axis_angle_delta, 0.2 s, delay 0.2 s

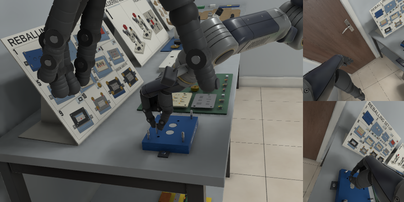R 466 -62 56, 10 -4 -99, 93 -34 11, 0, tips 15 38 124, 16 55 125, 7 45 64, -10 42 57, -22 41 52. L 362 289 303, 0 0 -100, -100 0 0, 96, tips 15 12 123, 21 -106 124, 4 -106 125, -13 -107 122, -28 -104 102. Base. Camera 272 521 390, 30 -86 -41, -95 -29 -9

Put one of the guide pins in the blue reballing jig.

right position: 0.0 0.0 -0.4; rotation: 0.47 0.88 0.00 0.6; thumb: 0.0 0.7 -0.2; index: 0.1 -0.6 -0.2; middle: 0.0 0.0 0.0; ring: 0.0 0.0 0.0; little: 0.0 0.0 0.0
left position: 0.0 0.0 0.0
base: 0.0 0.0 0.0
